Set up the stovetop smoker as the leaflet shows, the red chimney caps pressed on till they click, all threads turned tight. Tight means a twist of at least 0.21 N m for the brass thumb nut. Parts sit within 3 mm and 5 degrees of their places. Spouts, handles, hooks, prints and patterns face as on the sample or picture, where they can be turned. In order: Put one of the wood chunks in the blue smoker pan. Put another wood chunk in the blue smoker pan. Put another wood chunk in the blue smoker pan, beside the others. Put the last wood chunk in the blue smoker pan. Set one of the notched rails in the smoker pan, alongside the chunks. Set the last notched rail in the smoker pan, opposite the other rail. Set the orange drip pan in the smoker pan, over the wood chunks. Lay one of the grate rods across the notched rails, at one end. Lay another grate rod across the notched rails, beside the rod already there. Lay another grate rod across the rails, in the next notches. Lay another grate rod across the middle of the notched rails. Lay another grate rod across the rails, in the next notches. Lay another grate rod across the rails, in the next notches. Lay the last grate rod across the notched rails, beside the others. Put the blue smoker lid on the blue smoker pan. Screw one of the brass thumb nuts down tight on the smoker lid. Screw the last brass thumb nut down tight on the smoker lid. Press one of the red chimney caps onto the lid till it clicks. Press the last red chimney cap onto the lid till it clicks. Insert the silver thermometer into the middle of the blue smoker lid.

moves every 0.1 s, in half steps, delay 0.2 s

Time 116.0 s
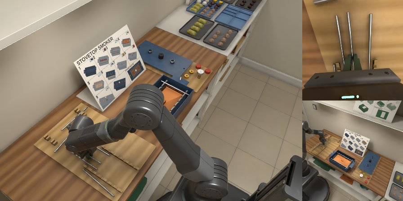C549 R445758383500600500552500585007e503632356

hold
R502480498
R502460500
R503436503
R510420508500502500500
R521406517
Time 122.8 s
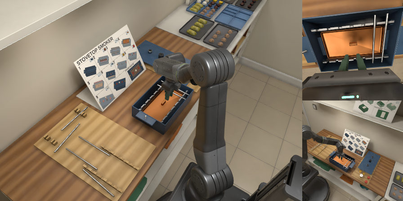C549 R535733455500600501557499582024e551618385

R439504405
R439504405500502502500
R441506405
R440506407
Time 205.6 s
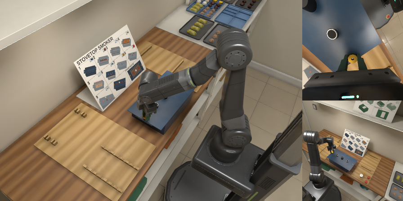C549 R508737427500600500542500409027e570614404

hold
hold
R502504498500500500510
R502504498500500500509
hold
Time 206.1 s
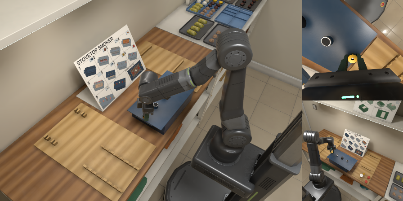C549 R508737427500600500513500401027e570614404

hold
R502500500500492500500
R502498500500454500500
R500498500500414500500
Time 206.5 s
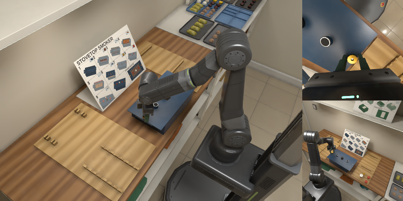C549 R508737427500600500513500401036e570614404

R500498500500394500500
R502498500500388500500
R502498500500388500500
R502500500500388500500
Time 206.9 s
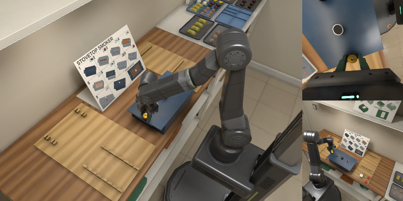C549 R508737427501600500570500428036e570614404

R500500500498388500500
R500498500498390500500
R502498500500390500500
R502498500500388500500
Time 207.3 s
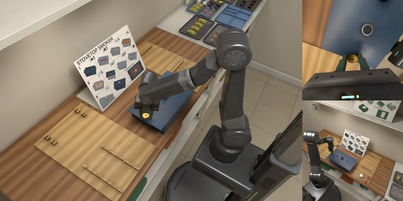C549 R508737427500600500600500493036e570614404

R502500500500388500500
R502500500500390500500
R502498500500390500500
R500498500500388500500
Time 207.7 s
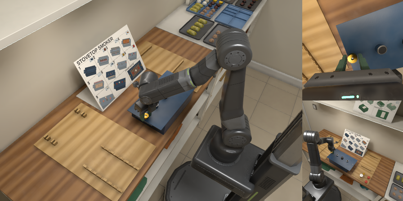C549 R508737427500600500565500576036e570614404

R500498500500388500500
R502500500500390500500
R502500500500390500500
R502498498500388500500
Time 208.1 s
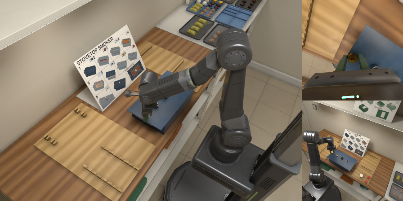C549 R507737427500600500488500599036e570614404

R500498498500388500500
R502498500500388500500
R502500500500390500500
R502498500500390500500
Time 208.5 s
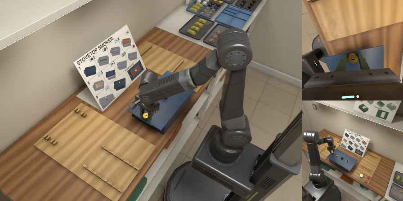C549 R508737427500600500419500558036e570614404

R502498500500388500500
R500498500500388500500
R500500500500390500500
R502500500500390500500
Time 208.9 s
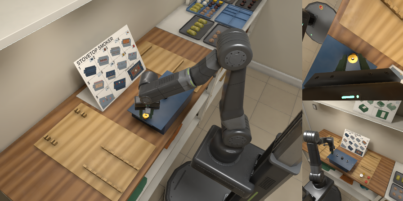C549 R508737427500600500401500489036e570614404

R502498500500388500500
R502498500500396500500
R502498500500434500500
hold
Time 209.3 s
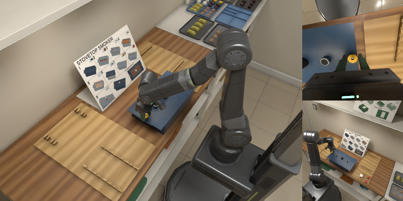C549 R508737427500600500440500420036e570614404

hold
R502500500500500500464
hold
hold
hold
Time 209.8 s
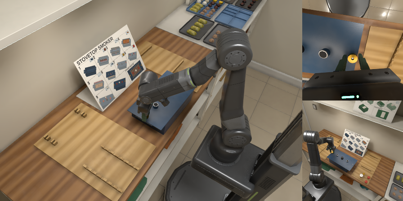C549 R508737427500600500467500406036e570614404

hold
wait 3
R500498500500546500500
R500500500500592500500
R500500500500610502500
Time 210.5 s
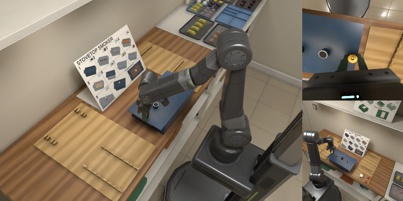C549 R508737427500600500466500406029e570614404

R500500500500612502500
R502500500500612500500
R502498500500612500500
R502498500500610500500
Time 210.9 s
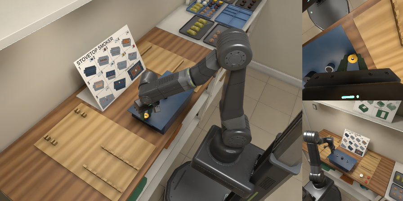C549 R508737427500600500411500454029e570614404

R502500500500610500500
R502500500500612500500
R502500500500612500500
R502500500500612500500
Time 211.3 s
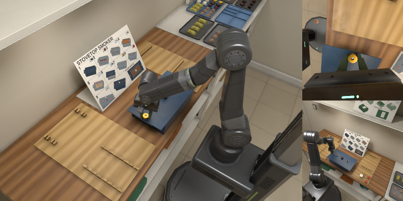C549 R507737427500600500406500534029e570614404

R502500500500612500500
R502500500500610500500
R502500500500610500500
R502500498500612500500
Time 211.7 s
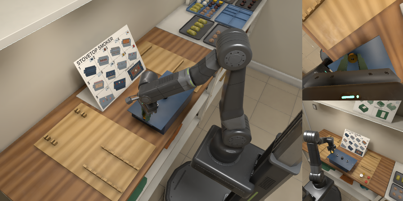C549 R507737427500600500462500592029e570614404

R502500498500612500500
R502500498500610500500
R502498498500610500500
R502498498500612500500
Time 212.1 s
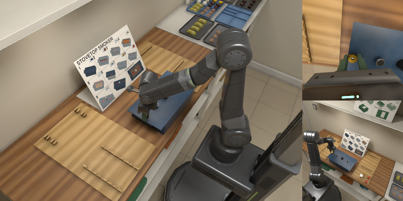C549 R507737427500600500542500591029e570614404

R502500498500612500500
R502500498500612500500
R502500498500612500500
R502500498500610500500
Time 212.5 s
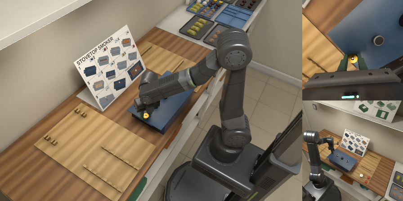C549 R507737427500600500592500540029e570614404

R502500498500610500500
R502500498500612500500
R502500498498612500500
R502500498498610500500
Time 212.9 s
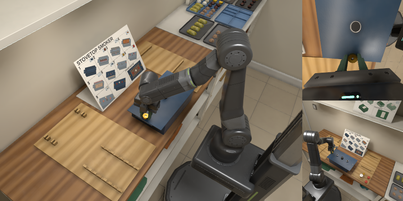C549 R508737427500600500587501450029e570614404

R500500498500604500500
R500500498500566500500
hold
R500498498500504500500
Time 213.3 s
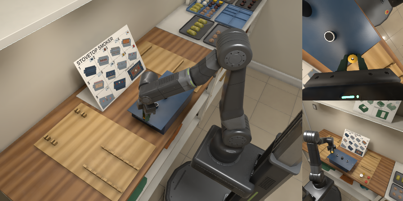C549 R508737427500600500524500403029e570614404

hold
hold
R500498498498498500510
R500498498498498500507
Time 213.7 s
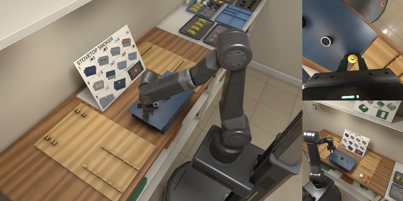C549 R508737427500600500513500401029e570614404

R500498498500500500500
hold
R502500500500492500500
R502500500500452500500
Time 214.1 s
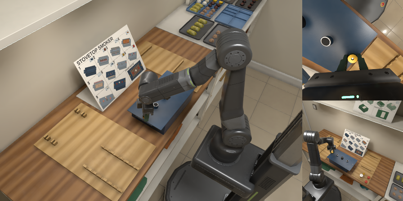C549 R508737427500600500513500401036e570614404

R502500500500412500500
R502498500500392500500
R502498500500388500500
R502498500500388500500
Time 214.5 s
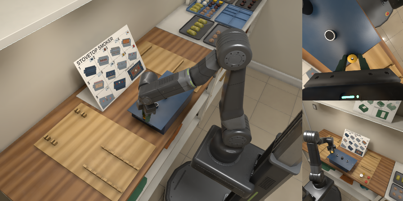C549 R508737427500600500545500411036e570614404

R500500500498390500500
R500500500498390500500
R502500500500388500500
R502498500500388500500
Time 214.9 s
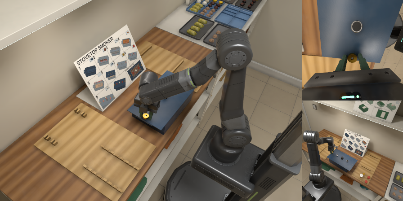C549 R508737427500600500596500473036e570614404

R502498500500390500500
R502500500500390500500
R502500500500388500500
R500498500500388500500
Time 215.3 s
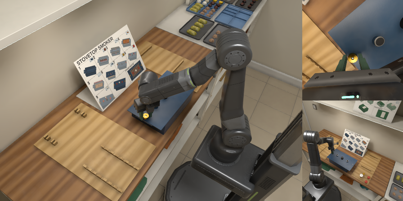C549 R507737427500600500585500553036e570614404

R500498500500388500500
R502500500500388500500
R502500500500390500500
R502498500500390500500
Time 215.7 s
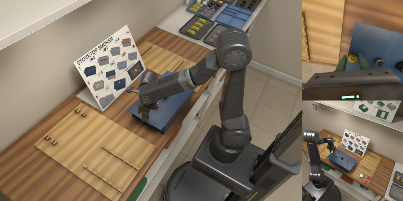C549 R507737427500600500528500596036e570614404

R502498498500388500500
R502500498500388500500
R502500500500388500500
R502500500500390500500
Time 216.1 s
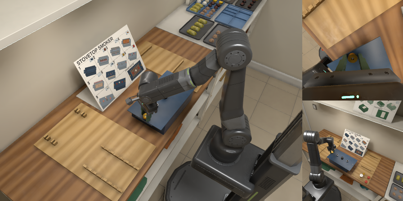C549 R508737427500600500440500580036e570614404

R500498500500390500500
R500498500500388500500
R502498500500388500500
R502500500500388500500
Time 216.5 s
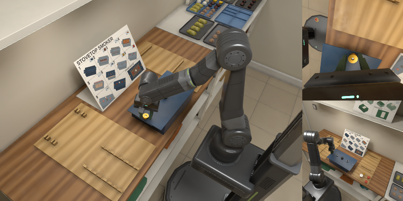C549 R508737427500600500400500510036e570614404

R502500500500390500500
R502500500500390500500
R502498500498396500500
R502498500498434500500
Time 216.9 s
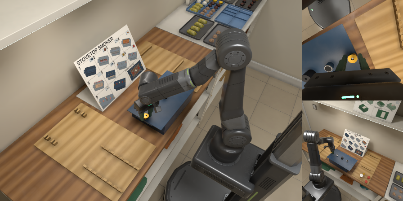C549 R507737427500600500419500441036e570614404

R502500500500476500500
hold
R500498498500500502464
hold
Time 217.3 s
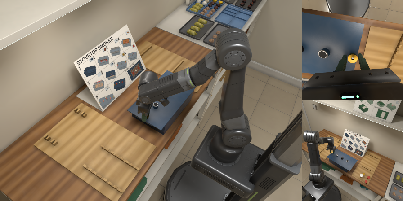C549 R508737427501600500467500406036e570614404

R502498500
R502500500
hold
hold
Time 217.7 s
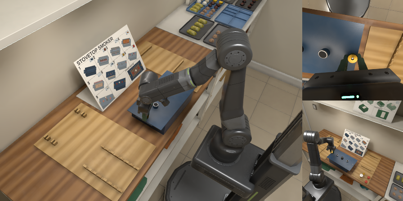C549 R508737427500600500467500405028e570614404

R500500500500546500500
R500500500500592500500
R500500500500610500500
R502500500500612500500
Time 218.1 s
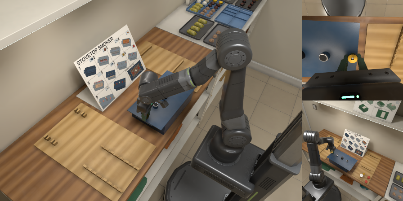C549 R508737427500600500447500415028e570614404

R502500500500612500500
R502500500500612500500
R502500500500612500500
R502500500500612500500
